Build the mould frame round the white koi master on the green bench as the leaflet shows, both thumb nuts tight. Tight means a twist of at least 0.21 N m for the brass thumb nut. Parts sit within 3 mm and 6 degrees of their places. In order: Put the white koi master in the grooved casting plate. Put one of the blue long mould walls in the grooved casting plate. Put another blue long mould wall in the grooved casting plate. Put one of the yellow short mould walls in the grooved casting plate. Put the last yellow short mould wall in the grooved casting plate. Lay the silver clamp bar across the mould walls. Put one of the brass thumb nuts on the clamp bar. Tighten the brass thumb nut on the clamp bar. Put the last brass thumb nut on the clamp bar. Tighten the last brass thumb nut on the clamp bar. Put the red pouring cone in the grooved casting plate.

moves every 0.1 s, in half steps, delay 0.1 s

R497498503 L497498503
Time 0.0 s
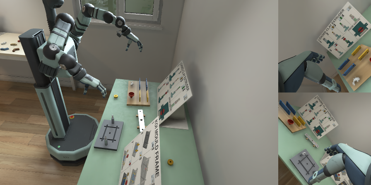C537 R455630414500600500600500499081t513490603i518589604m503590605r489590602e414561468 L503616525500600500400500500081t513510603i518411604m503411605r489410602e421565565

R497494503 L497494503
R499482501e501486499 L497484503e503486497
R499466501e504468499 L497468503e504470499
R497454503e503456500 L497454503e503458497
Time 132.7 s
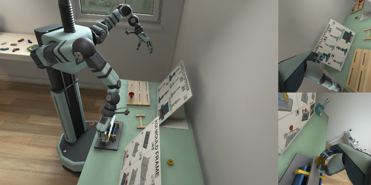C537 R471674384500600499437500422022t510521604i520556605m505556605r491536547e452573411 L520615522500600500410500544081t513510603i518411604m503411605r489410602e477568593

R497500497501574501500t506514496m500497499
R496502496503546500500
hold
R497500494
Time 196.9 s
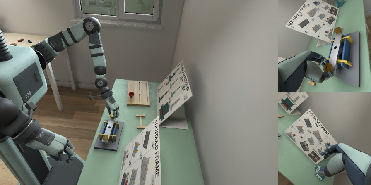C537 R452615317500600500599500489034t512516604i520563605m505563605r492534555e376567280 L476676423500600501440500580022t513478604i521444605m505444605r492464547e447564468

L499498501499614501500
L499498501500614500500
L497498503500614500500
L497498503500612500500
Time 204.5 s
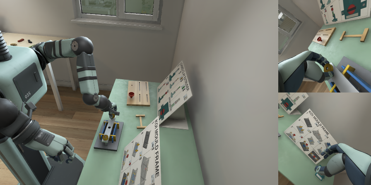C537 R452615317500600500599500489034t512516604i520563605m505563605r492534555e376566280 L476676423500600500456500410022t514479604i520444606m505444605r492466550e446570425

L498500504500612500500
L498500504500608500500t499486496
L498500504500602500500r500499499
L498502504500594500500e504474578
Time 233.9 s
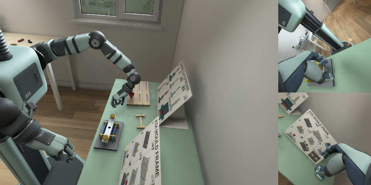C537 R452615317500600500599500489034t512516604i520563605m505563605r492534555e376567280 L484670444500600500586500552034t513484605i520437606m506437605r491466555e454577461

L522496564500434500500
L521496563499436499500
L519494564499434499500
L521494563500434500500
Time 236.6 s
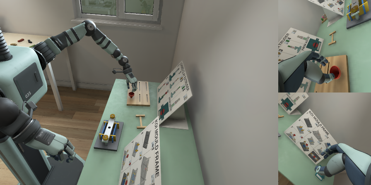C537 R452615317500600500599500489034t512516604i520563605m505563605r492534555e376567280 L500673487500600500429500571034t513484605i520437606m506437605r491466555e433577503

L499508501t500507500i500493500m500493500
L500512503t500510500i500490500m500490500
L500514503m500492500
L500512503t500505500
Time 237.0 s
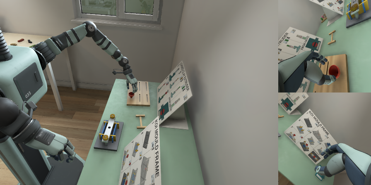C537 R453615317500600500599500489034t512516604i520563605m505563605r492534555e376567280 L501676488500600500429500571052t513493605i520428606m506428605r491466555e434579503

L499512501
L500512500
L500514500
L499516501
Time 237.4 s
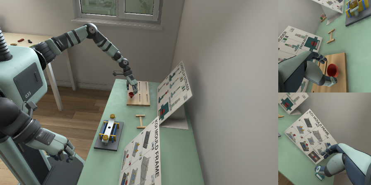C537 R452615317500600500599500489034t512516604i520563605m505563605r492534555e376567280 L501679488500600500429500571055t512495605i520427606m506427605r491466555e435581503

L499520501
L499522501
L499518499
L499510499
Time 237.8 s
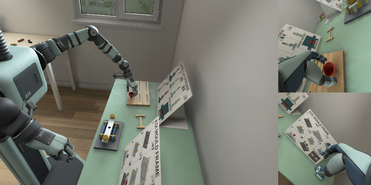C537 R453615317500600500599500489034t512516604i520563605m505563605r492534555e376567280 L501683488500600500429500571055t512495605i520427606m506427605r491466555e437585503

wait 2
L497498500
Lt501494500i498505500m498504500
Lt502489500i499504500m498502501
Li499504500m498502501
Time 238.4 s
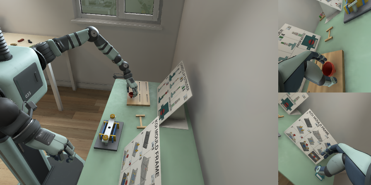C537 R452615317500600500599500489034t512516604i520563605m505563605r492534555e376567280 L501684488500600500429500571051t513492605i519429606m505428605r491466555e437585503

Lt501493500i500503500m499502501
Lm499503501
Lt500498500i500503500m500504500
Lm500504500
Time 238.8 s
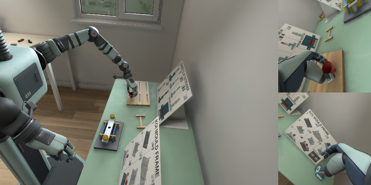C537 R452615317500600500599500489034t512516604i520563605m505563605r492534555e376567280 L501684488500600500429500571040t514484605i518432606m503431607r491466555e437585503

Lt500497500i500502501m500504500
Lt500498500i500502501m500504500
Lm500504500
Lt499499500i500502500
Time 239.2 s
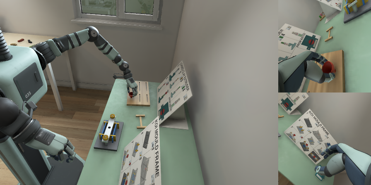C537 R452615317500600500599500489034t512516604i520563605m505563605r492534555e376567280 L501684488500600500429500571037t514484605i518433607m503434607r491466555e437585503

Lt499500499
Lm500503499
hold
L497492500
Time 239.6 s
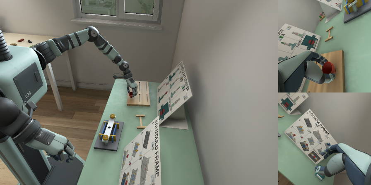C537 R453615317500600500599500489034t512516604i520563605m505563605r492534555e376567280 L501684488500600500429500571038t514486604i518435606m503436606r491466555e437585503

L497486500
L497482500
L497480500
L497474494
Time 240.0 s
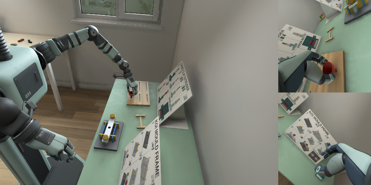C537 R452615317500600500599500489034t512516604i520563605m505563605r492534555e376567280 L501681488500600500429500571038t514486604i518435606m503436606r491466555e436583503

L493472484
L487474466
L482478448
L476476427
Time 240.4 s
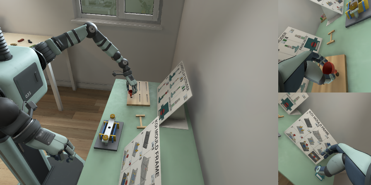C537 R453615317500600500599500489034t512516604i520563605m505563605r492534555e376567280 L500676483500600500429500571038t513486604i518435606m503436606r491466555e435577502

L470472413e496460484
L468468404
L467466400
L467466397
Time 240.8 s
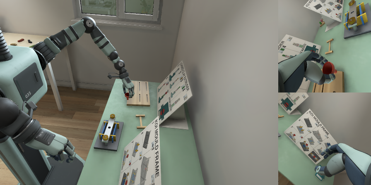C537 R452615317500600500599500489034t512516604i520563605m505563605r492534555e376567280 L494671465500600500429500571038t513486604i518435606m503436606r491466555e434568498

L465468398
L465468398
L467468400
L467466397
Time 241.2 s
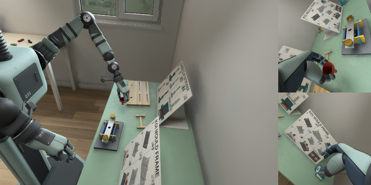C537 R453615317500600500599500489034t512516604i520563605m505563605r492534555e376567280 L487664444501600500429500571038t513486604i518435606m503436606r491466555e436560489

L467468397e515470442
L465468398e512472437
L465470398e512472428
L465478401e513476420
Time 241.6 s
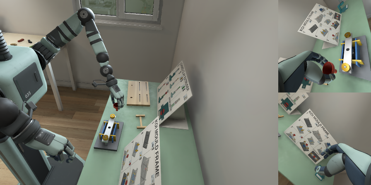C537 R452615317500600500599500489034t512516604i520563605m505563605r492534555e376567280 L480657422500600500429500571038t513486604i518435606m503436606r491466555e438553475

L468490407e515486420
L475520430e525510433
L484544457499500499500e533532450
L494548481e531538471
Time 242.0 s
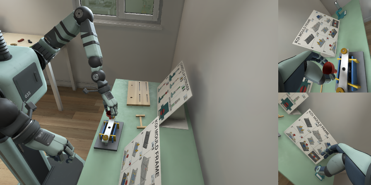C537 R452615317500600500599500489034t512516604i520563605m505563605r492534555e376566280 L475658405500600500429500571038t513486604i518435606m503436606r491466555e443554461

L496538496e523532487
L497522503e513520493
Le506510497
hold
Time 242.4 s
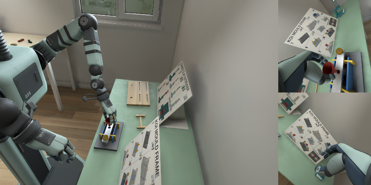C537 R453615317500600500599500489034t512516604i520563605m505563605r492534555e376567280 L474665403501600499429501571038t513486604i518435606m503436606r491466555e446558459

hold
hold
hold
L499498501501500499500
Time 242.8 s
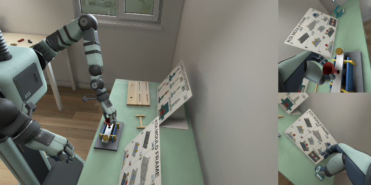C537 R452615317500600500599500489034t512516604i520563605m505563605r492534555e376567280 L474665403501600499429501571038t513486604i518435606m503436606r491466555e446558459

hold
L497502503499500499500
L496504504496500498500
L497508506494500500500
